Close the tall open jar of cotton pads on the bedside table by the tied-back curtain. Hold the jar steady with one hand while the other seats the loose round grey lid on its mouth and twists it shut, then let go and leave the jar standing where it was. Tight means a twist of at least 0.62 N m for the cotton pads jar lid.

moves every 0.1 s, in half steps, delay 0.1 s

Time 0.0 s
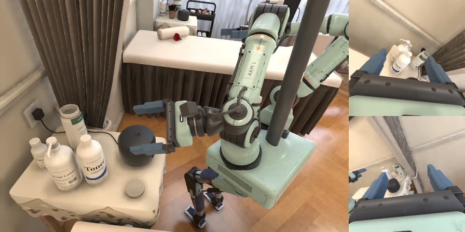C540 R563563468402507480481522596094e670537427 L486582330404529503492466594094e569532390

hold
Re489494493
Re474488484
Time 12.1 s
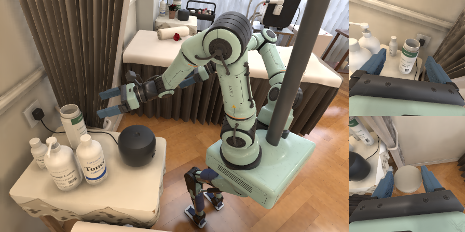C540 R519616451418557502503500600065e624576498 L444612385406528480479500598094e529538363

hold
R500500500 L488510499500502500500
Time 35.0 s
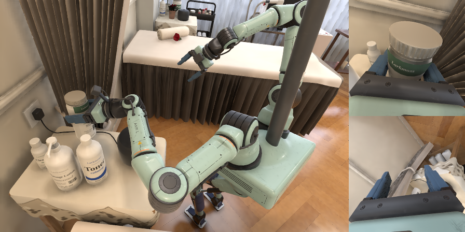C540 R522606452437577514558558442080e628537462 L419619382404528503503500600073e507613313

L455536492500454500500e443480576
L467554495500464500500e456468563
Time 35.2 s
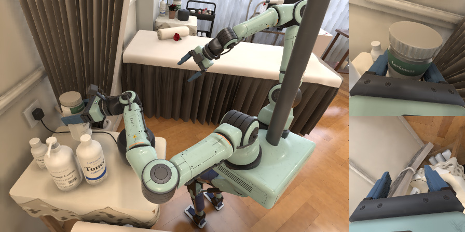C540 R522606452437577514558558442080e628537462 L415622382405528491490500600073e502612319

L480564496500476500500e472456543
L490564499500488500500e484460526
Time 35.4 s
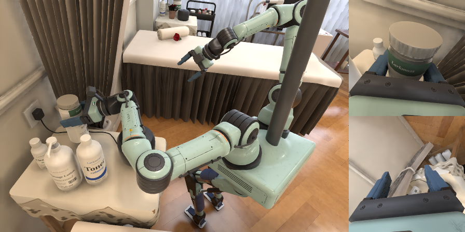C540 R522606452437577513558558442080e628537462 L413626381406528482482500598073e499609323

L496552498e493466513
L500532500e495478511
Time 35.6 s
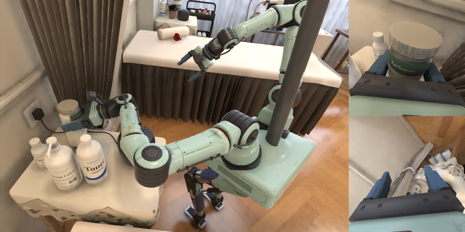C540 R522606452437577514558558442080e628537462 L413631381406528480480500598073e498606325

Le498488504
hold
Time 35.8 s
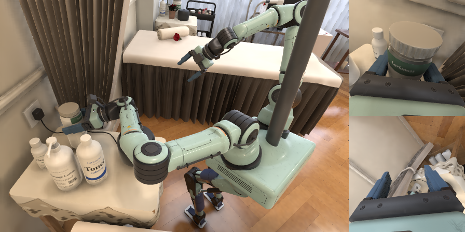C540 R522606452437577514558558442080e628537462 L413633381406528480479500598073e498605325

hold
hold
hold
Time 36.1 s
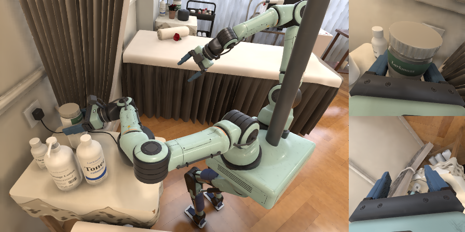C540 R522606452437577513558558442080e628537462 L413633381406528480480500598073e498605325

L500500500500500500521
hold
hold
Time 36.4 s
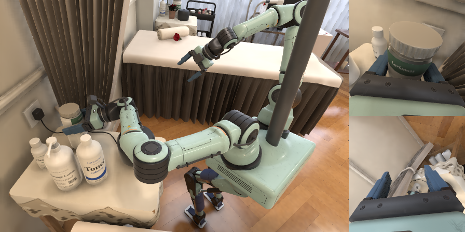C540 R522606452437577514558558442080e628537462 L413633381406528480480500598088e498605325

hold
L506494501
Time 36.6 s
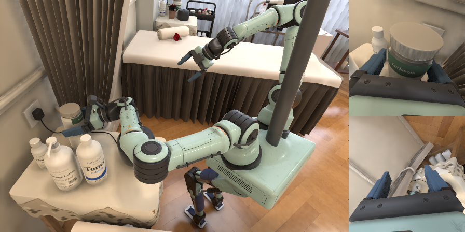C540 R522606452437577514558558442080e628537462 L413633381406528480480500598094e498605325

L516484502e502466502
L533468507e506434503
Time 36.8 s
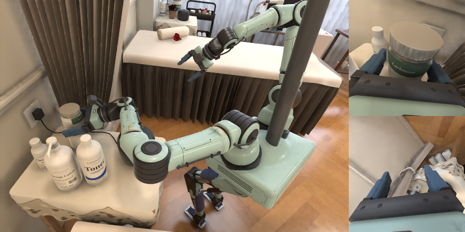C540 R522606452437577514558558442080e628537462 L413633381406528480480500598094e498604325

L549456509e511404509
L564448514e517390512
